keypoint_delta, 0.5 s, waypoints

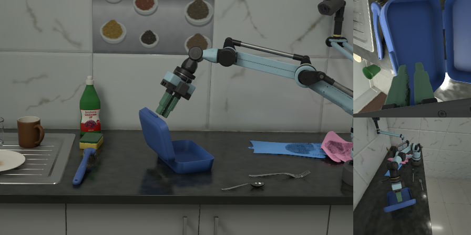R -28 521 1818, -48 85 -20, 79 52 33, 13. Camera 1565, 1 28 96, 100 -3 0

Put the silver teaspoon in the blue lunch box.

R596518443470488530514506481
